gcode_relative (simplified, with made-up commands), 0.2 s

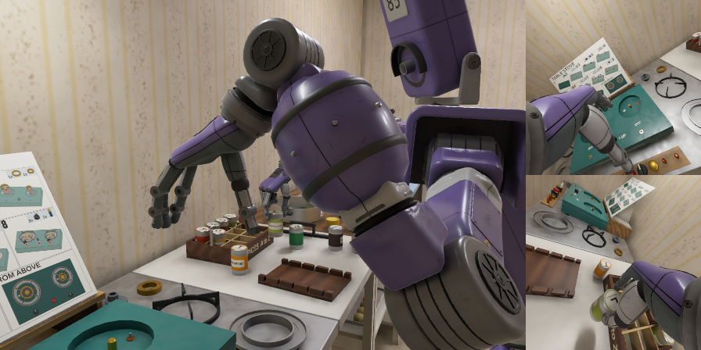R 513 -208 970, -1 0 -100, 58 82 0, 25, tips 15 19 124, 15 74 125, 7 45 63, -10 42 56. L 370 442 1146, 0 0 -100, -100 0 0, 96, tips 15 12 123, 21 -106 124, 4 -106 125, -13 -107 122. Base. Camera 124 882 1292, 36 -92 -17, -93 -36 -1

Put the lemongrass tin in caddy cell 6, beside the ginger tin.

T1 G91 G1 X45.3 Y5.0 Z11.5 A-0.1 B0.4 C-6.3 S9.7
